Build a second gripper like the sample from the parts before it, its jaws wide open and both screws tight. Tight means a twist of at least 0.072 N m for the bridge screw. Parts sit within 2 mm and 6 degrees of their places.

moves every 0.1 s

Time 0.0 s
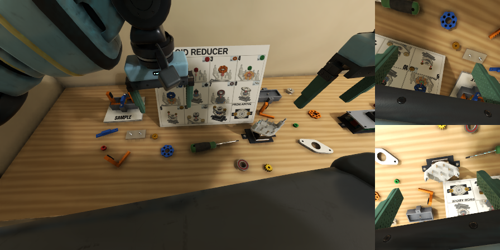C555 R579557303500600500401500483110e635502250 L487566309500600501401501483110e416535288

hold
hold
R502500501
R504499501
R507499502501500501500e503503495
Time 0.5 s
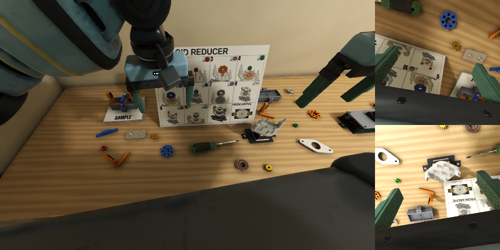C555 R580557303500600500401500483110e636503250 L487566309500600501401501483110e416535288

R510499503e505505493
R512499503502501501500e506507493
R514499504502501502500e507509491
R516500504502500502500e507510491
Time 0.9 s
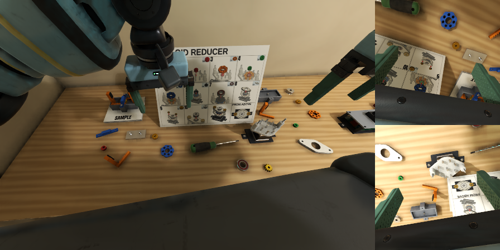C555 R586556305497600503401498484110e638506247 L487566309501600501401501483110e416535288

R518501504502500502500e507512491
R520501505502500502500e508514491
R520502505501499503500e508515491
R520504505501498503500e508517492
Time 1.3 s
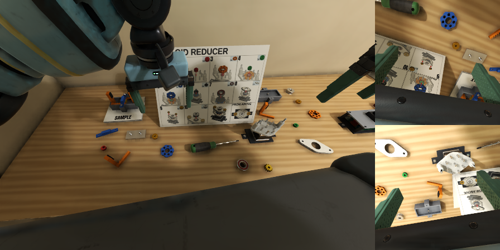C555 R594557307493600505402494483110e642512242 L487566309500600501401501483110e416535288

R520506505502498502500e508519494
R519507505502498503500e508521494
R518508505501497503500e507522497
R517511506501495503500e506523499
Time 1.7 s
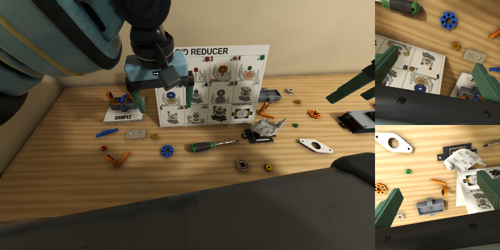C555 R602560309488599506403490478110e646521240 L487566309500600501401501483110e416535288

R514512507501494503500e505523502
R512513508501493502500e504523505
R509514509500492502500e503523508
R506514510500492502500e502523510
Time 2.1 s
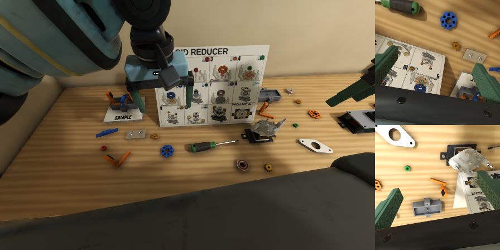C555 R607566313483598506407486467110e647531242 L487566309500600501401501483110e416535288

R504514511500491501500e500521514
R501513513501490500500e500518515
R499512513501489500500
R497509513500489499500
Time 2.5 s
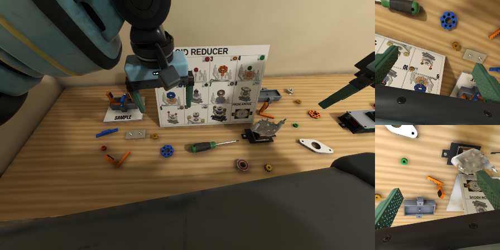C555 R607571319482598504413486453110e647539248 L487566309500600501401501483110e416535288

R496509514500489498500e495512520 Le500500501
R495507515501488498500e495507519 Le500500501
R495505514501488497500e495504519
R495503513500489496500e494503519
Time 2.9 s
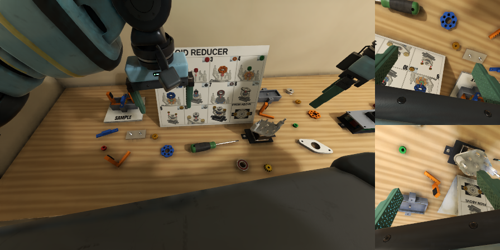C555 R605575325485599501422489438110e645544256 L487566309500600501401500483110e416536288

R495501513500490496500e494500518
R495500512501491496500e495498515
R496499511501491495500e494497515
R497498510500492495500e494497514
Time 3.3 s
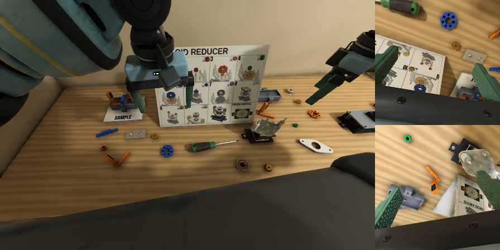C555 R603574329491600500431494428110e642543264 L487566309500600500401500483110e416535288

R497498509500493496500e495494512
R498498508500493496500
R499496507501494496500
R498497505501496497500
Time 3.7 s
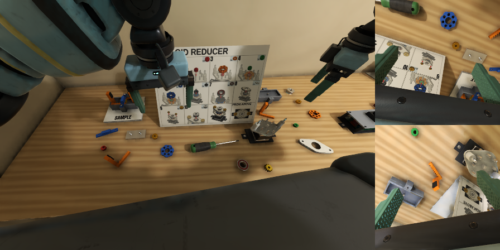C555 R602573333498600500439499421110e639541268 L487566309500600501401500483110e416535288

R499498504500497498500e498495505
R500498503500498498500
hold
hold
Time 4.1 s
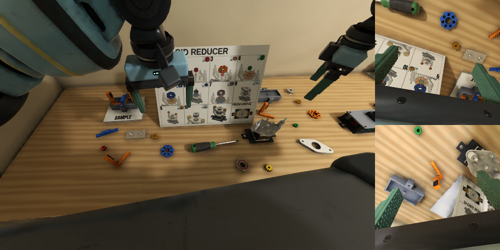C555 R602572334500600500441500420110e639540270 L487566309500600501401501483110e416535288

hold
R500505507500496500500 L495497502500502500460e494491497
R501512516500492500500 L489494506500506500460e488484494
R501521527500486500500 L479489512500511500460e483478491
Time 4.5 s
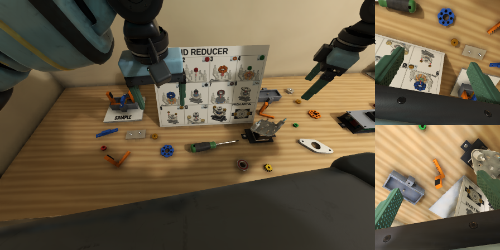C555 R602574338500600500445500416110e637540272 L485564310500600501401501487093e414532287

R501529537500480500500 L471485515499515500460e479475487
R501534543501477500500 L465481518500517500467e477469483
R502535544501476500500 L463480520500518500500e480472483
R502534544501476500500 L462477520500519500500e483477484
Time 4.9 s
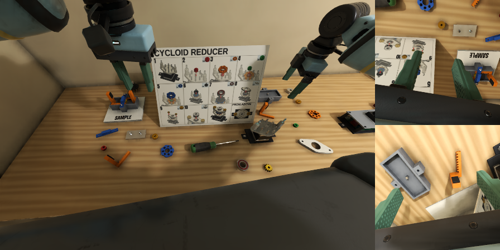C555 R603590357499600499480499402110e629544283 L468555318500600500401500516046e405520280

R502534543501477500500 L462479520499520500500e487484487
R502532538502480499500 L465481519500518500500e490484488
R502531530502484499500 L469483517500516500500e493488491
R501523519501490500500 L477486512500512501500e496493494
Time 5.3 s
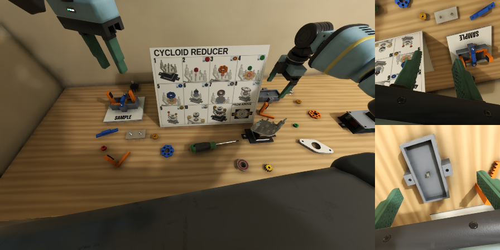C555 R603604372500600499507499400110e617548295 L454547326501600500409501540046e400514275

R501515509501496500500 L485492507500508501500
L493496503
R500501501
hold
L500500500500500500500
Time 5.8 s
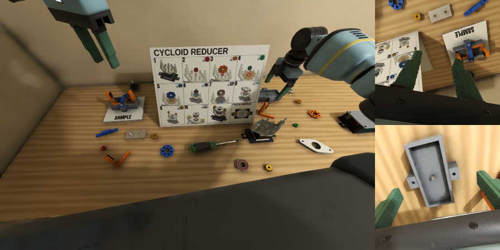C555 R603606373500600500509500400110e615549296 L451545327500600500411500545046e399513274

R500501500
R500505501
R500509503499500499500
R499514504499499499500
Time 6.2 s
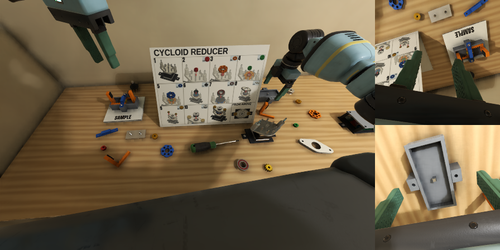C555 R603608374500600500509500400110e614550297 L451545327500600500411500545046e399513274

R499518504
R500519503
R500517502
R501513501
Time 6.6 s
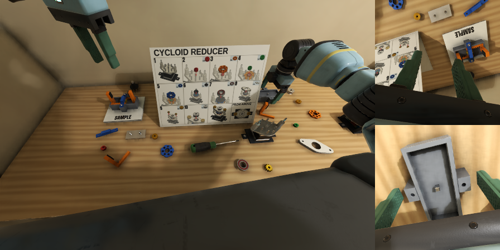C555 R603617375501600499510499400110e611554299 L451545327500600500411500545046e399513274

R500508500
R500504500
hold
R500500500
R500500500500500499460
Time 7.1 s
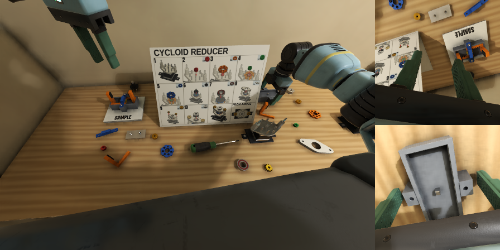C555 R603618375501600499510499401110e611555299 L451545327500600500411500545046e399513274

R500500500500500499460
R500500500500500500460
R500500500500500500460
R500500500500500500490
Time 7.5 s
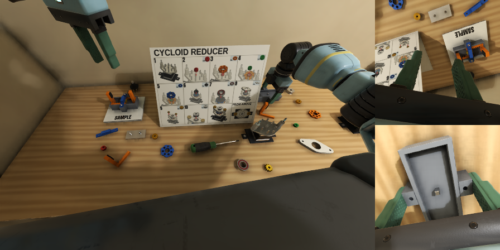C555 R603618375502600499510499400088e610555299 L451545327500600500411500545046e399513274

R500500500500500500490
R500500500500500500490
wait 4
R500495499
R500487498
R499474495500499501500 L500500500
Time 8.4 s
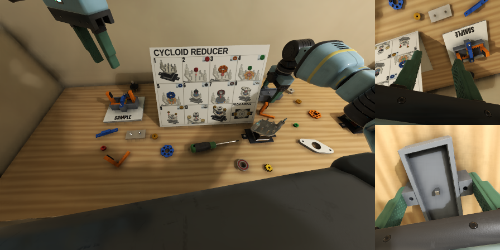C555 R603614374501600499510499401087e611554298 L451545327500600500411500545046e399513274

R499463491500498501500e514482492 L500500500
R499454486500497500500e518478489
R499451482500496500500
R499450480499496500500
